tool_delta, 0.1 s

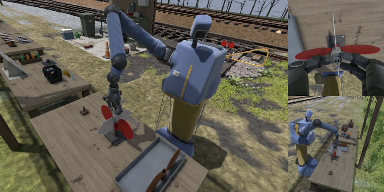R -155 685 798, 0 100 0, -61 0 79, 23, tips 0 -23 158, 15 22 160, -15 22 160. Base. Camera 945, 4 56 83, 100 -6 0

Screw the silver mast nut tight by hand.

R499501500500500449501t500501500i500500500m500501500 B500500500
